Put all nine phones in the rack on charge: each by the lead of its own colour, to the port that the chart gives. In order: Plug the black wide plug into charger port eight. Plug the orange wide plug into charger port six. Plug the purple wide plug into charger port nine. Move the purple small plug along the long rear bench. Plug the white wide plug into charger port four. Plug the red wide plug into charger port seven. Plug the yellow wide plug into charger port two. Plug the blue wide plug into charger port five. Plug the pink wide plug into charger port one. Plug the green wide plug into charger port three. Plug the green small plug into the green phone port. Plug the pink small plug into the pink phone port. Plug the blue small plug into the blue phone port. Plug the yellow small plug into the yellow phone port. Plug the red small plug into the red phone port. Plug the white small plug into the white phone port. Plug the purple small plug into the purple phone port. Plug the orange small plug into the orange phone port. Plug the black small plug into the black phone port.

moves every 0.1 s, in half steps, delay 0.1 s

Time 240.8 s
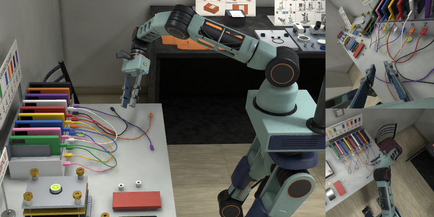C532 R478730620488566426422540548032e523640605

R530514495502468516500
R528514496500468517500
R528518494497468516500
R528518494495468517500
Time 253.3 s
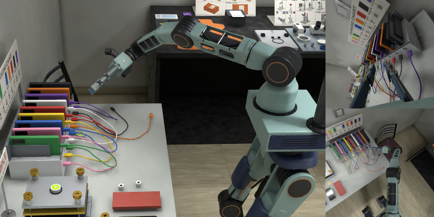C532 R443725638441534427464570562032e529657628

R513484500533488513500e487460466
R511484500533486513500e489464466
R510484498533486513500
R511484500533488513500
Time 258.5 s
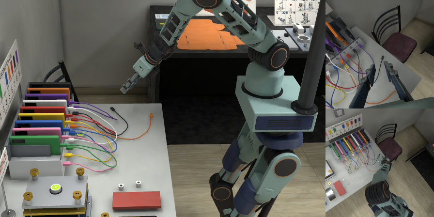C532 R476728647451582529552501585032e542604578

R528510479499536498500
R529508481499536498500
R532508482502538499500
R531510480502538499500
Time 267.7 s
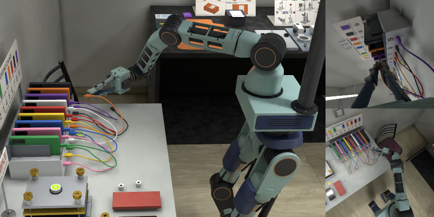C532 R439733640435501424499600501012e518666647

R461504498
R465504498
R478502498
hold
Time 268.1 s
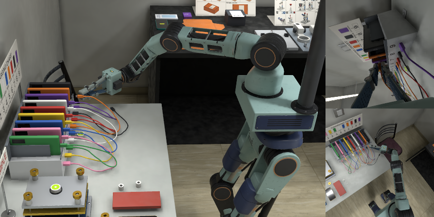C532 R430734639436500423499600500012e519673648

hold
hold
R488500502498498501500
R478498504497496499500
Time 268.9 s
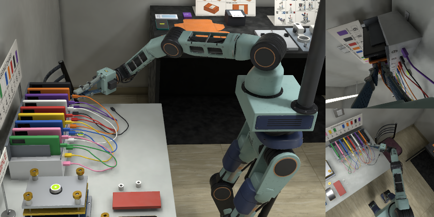C532 R426734639437499423500600499012e520677649

R497502497
R495504498
hold
R493500498
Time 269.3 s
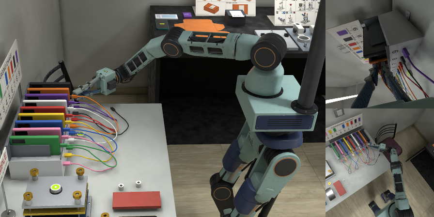C532 R425734639436499423500600499012e520678648

R487500499
R482500498
R480500499
R480500499
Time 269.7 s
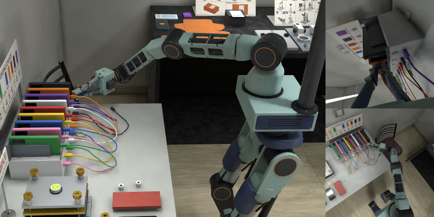C532 R424734639437499422500600499012e521680649

R485500499
hold
R491500499
R497500499
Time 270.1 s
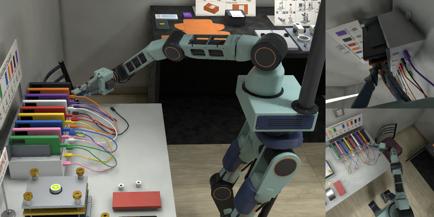C532 R424734639438499422500600499012e521682649

R499500498
hold
hold
R497500499500500500512
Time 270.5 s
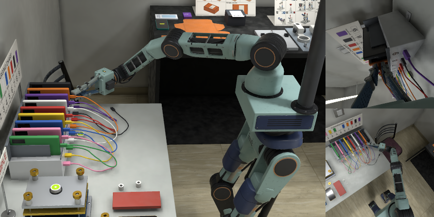C532 R424734639436499423500600499012e520679649

hold
hold
hold
R506498504502500499508
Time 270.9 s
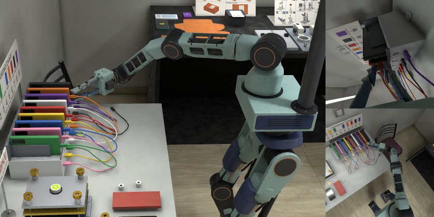C532 R423734638436499423500600499024e520679649

R529492526504502499500e494470502
R553484546508504497500
R556472548513506495500
R546460536519510493500
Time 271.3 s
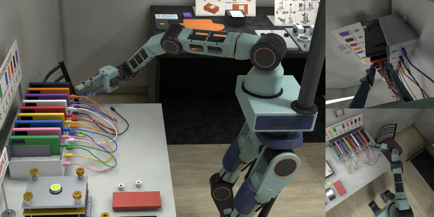C532 R429733644435502424501600502033e520672649

R534450522526512488500
R524440512529514487500e496370442
R519436506531514486500e502376431
R517436500532514484500e512378423
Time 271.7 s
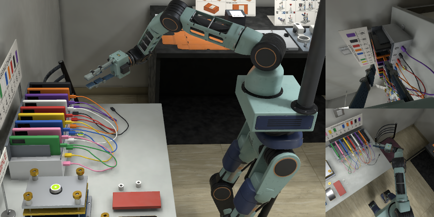C532 R438721650428522435511597521033e519640638

R521438499532514484500e522386421
R525442497533516486500e531394418
R535454498531516486500e538404420
R544464497531516486500
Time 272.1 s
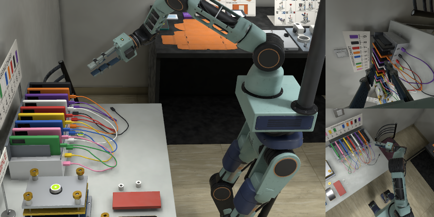C532 R442709650425542449523589539033e523622625

R551480498530516484500
R555496499532514484500
R557508498532516484500
R554520497530516484500e540462430
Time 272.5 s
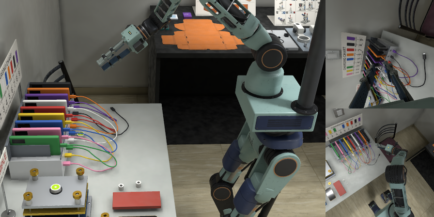C532 R453704650425559471538575555033e533605610

R549530495531516486500e532476431
R542538493533516486500e526488431
R534546494532516484500e516500428
R525552493532516484500e503518422
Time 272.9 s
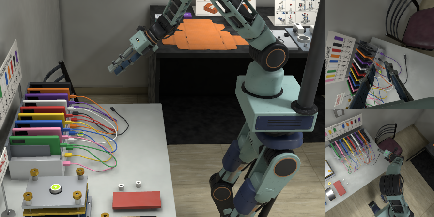C532 R464710649430571495552556565033e541599595

R514560493532518484500e491538414
R507562491531518486500e484556406
R501564491531516486500e480574401
R498564494533516486500
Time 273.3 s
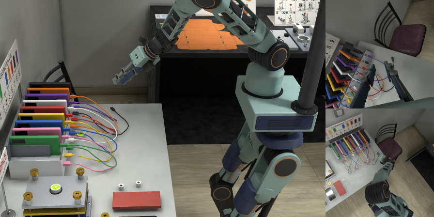C532 R468722647439576521565534568033e540606577

R496564495531516486500
R494566496529516487500
R493566498527516488500
R494562500524512489500e490590450
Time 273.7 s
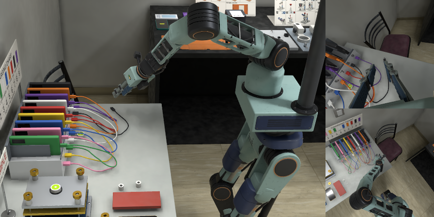C532 R467736646451575545575511565033e536625559

R497538499513506495500e495560470
R499514498e501520487
Re501502497
R500500500500500500500
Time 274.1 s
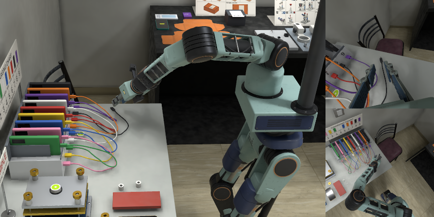C532 R467744646457571556580501561033e535637552

hold
hold
R483512523500500500489
R467524544
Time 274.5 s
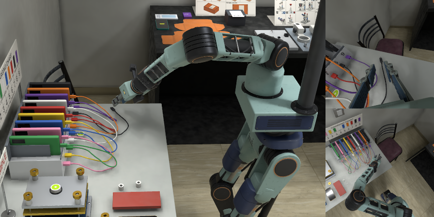C532 R466744646457571556579501561032e534638554

R467534549
R473534536500500500500
R481534524
R487532516
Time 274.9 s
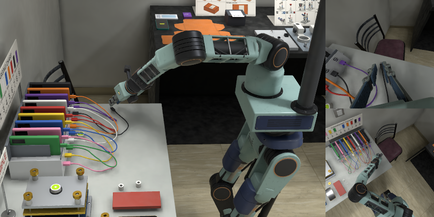C532 R460751655457571556580500560021e527644560

R493530509
R498528505
R499522503
R499516503
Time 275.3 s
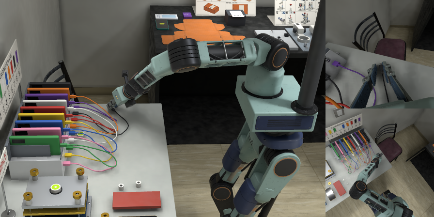C532 R458758658457571556580500560022e524653561

R500508500
hold
hold
R500506500500500500490
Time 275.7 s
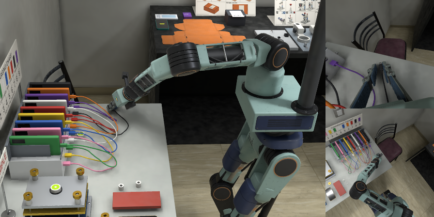C532 R458759658457571556580501560021e524653561

R500506500500500500490
R500506500499500498490
R497506497497500499487
hold
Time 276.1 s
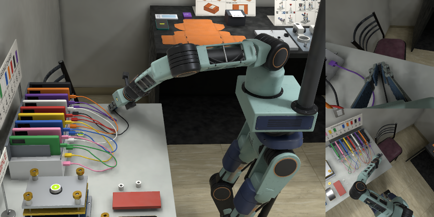C532 R459759658457570557580500560013e524654561

hold
hold
hold
R497478497494496502500
R497454499489494504500
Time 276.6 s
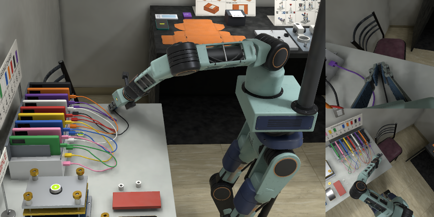C532 R458759658458571557580500560012e524653561

R501446504481492507500
R501454504476488511500e497448531
R501464502473484512500e492460537
R500468500471484513500
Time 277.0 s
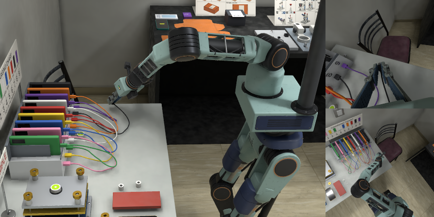C532 R458749658450575544576512564012e524642566

R496472501469484514500
R496474501467482514500
R496476500467482514500
R493476498469484514500
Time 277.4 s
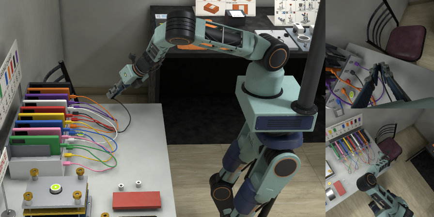C532 R458743658439576520565535567012e521633579

R491474499469484514500e487486580
R492476496467482514500
R492478496468482516500
R489478498468482516500
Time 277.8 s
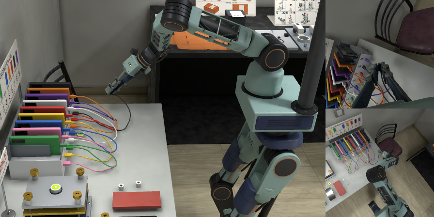C532 R456738658430571495553556564012e518630597

R487480494469482514500
R487482494469484514500e493524573
R486484492469484514500
R484488491469482514500
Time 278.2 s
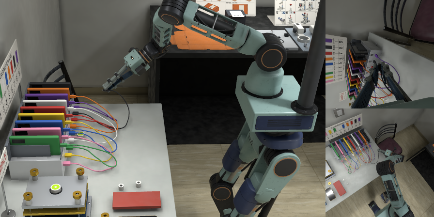C532 R453733657425559470538575554012e517632614

R482490492470484516500
R482496492470484516500
R479500491469484514500
R478502491469484514500e500566558
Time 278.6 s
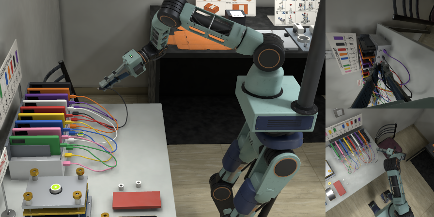C532 R450731654425541449523590538012e516640629

R475506490469484514500
R473508491470484516500
R470508494470486516500
R468508495473488512500
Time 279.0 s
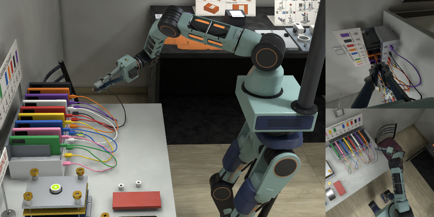C532 R444732652430519432510598518012e517656642

R462508495480492510500
R458506496486494507500
R457504494491496503500
R458506496494500502500
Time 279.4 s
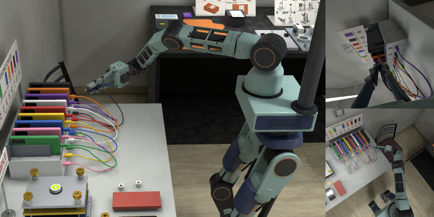C532 R436733651435502424501600502012e521674651

R459506498
R465504498
R478502498
hold
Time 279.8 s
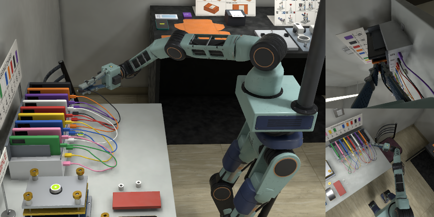C532 R428734650436499423500600499012e524684654

hold
hold
hold
R488500502500500496500
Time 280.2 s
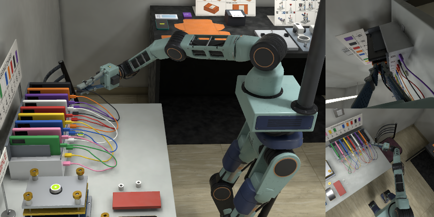C532 R427734650435499424500600499012e524683654

R478498504502502493500
R482498503
R491498499
R494498496
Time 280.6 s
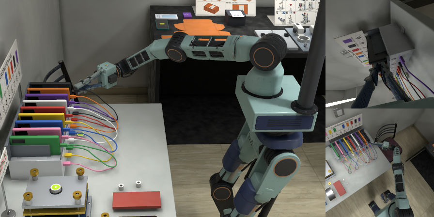C532 R424734651435502424503600500012e524685654

R493498494
R496500495
R497504497
R496504500
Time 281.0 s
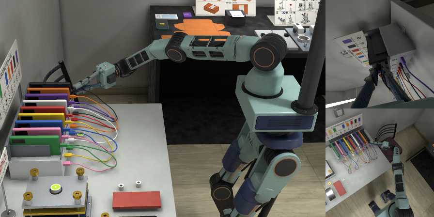C532 R423734650435502424503600500012e524685653

R491502499
R487502499502500499500
R480502499
R480502499
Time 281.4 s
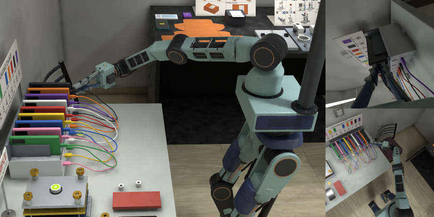C532 R423734650435502424503600500012e526688654

R480502499
hold
hold
R491502499
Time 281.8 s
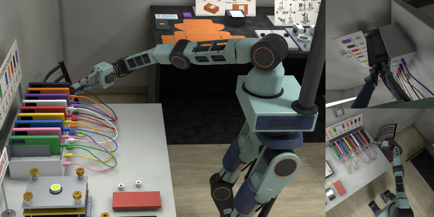C532 R422734650436502423503600501012e528693656

R497500499
hold
R497500497
hold
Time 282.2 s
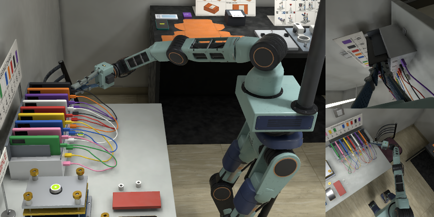C532 R422734650435502424503600501012e526688654

hold
R497500497500500500512
hold
R497500499
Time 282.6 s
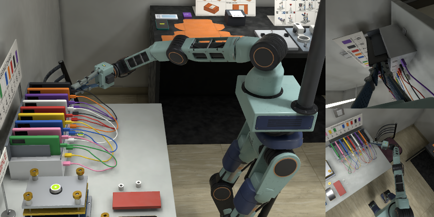C532 R422734650435502424503600501013e526688654

hold
R516494515500500500508
R542484538e492456503
R557464549500500500540
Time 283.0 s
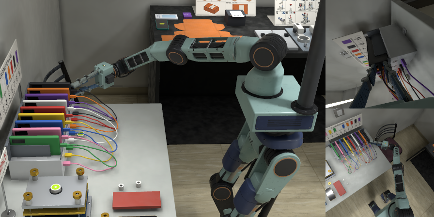C532 R424733652435502424503600501032e525684655

R552444543500500500540
R537422531500500500540
R525410521500498500540
R515402512500498500540
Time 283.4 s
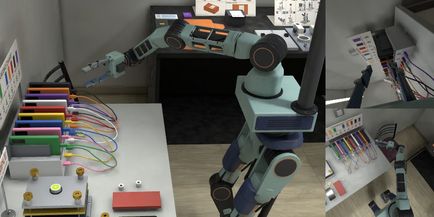C532 R433722660434502425503600501063e523670655

R507398506500498500540e510410505
R503396501500498500540e517410506
R503398501500498500532
R502410499
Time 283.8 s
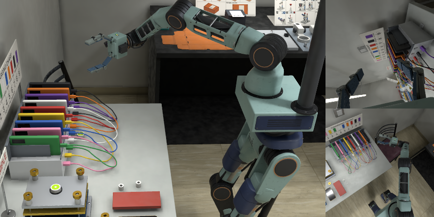C532 R435700662434502425503600501120e525650656

R499418498
R500442500e517460505
R500472500
hold
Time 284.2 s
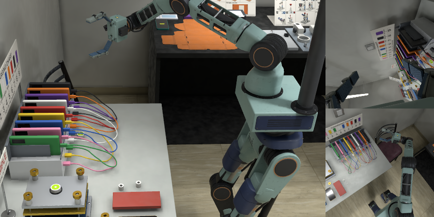C532 R435683661435503424503600501138e528637654

hold
hold
hold
hold
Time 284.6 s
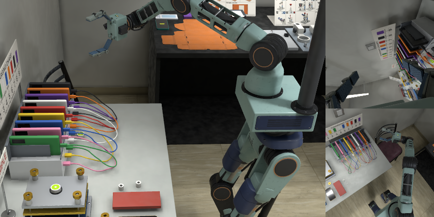C532 R435682662435502424503600501138e528637655

hold
hold
hold
hold
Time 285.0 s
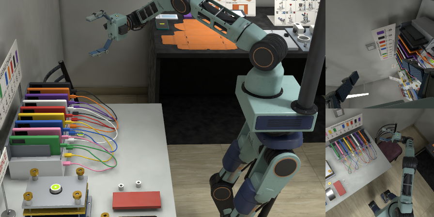C532 R435682662435502424503600501138e528637655

hold
hold
hold
hold
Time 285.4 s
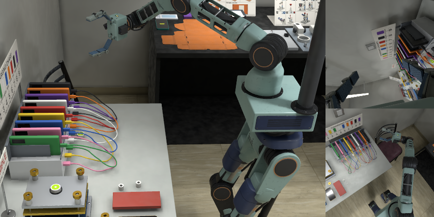C532 R435682662435502424503600501138e528637655

done
